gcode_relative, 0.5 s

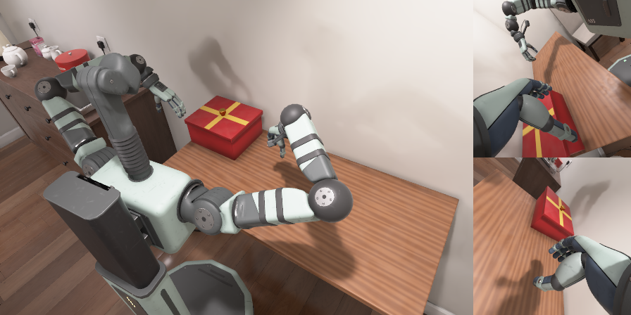R 396 -245 191, -1 1 -100, 61 79 0, 52, tips 13 7 104, 18 72 105, 3 72 105, -11 72 102. L 380 182 244, 1 0 -100, -5 100 0, 81, tips 12 10 103, 18 -89 104, 3 -89 105, -11 -90 102. Base. Camera -293 -563 863, 60 42 -67, 49 -87 -11

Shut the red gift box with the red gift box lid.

M2
